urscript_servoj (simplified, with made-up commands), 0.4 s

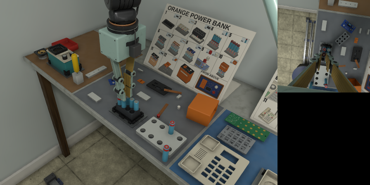R joints 25 40 102 0 38 -25, 734 -325 111, 0 0 -100, 0 -100 0, 17. Torso joints 150. Camera 261 115 643, 52 -57 -64, -73 -69 1
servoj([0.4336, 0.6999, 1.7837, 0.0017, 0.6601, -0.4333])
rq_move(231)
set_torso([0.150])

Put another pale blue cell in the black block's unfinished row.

servoj([0.4336, 0.7117, 1.7888, 0.0016, 0.6411, -0.4331])
rq_move(239)
